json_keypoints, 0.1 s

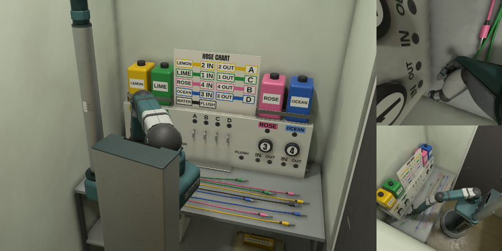R 596 516 71, 57 80 -18, 7 -26 -96, 26, tips 15 18 124, 15 76 126, 6 44 74. Base. Camera -812 -524 1072, 80 40 -45, 45 -89 1
{"arm": {"points": [528.0, 419.4, 92.7, 594.7, 521.8, 93.9, 598.0, 509.7, 49.1], "thumb": [14.7, 18.3, 124.4], "index": [15.1, 75.7, 125.8], "middle": [6.1, 43.8, 74.2]}, "base": [0.0, 0.0, 0.000]}

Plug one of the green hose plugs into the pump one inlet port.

{"arm": {"points": [534.6, 381.8, 105.1, 589.7, 490.4, 93.9, 596.6, 472.5, 51.6], "thumb": [14.8, 18.0, 124.4], "index": [15.0, 75.7, 125.8], "middle": [6.0, 43.8, 74.2]}, "base": [0.0, 0.0, -0.001]}
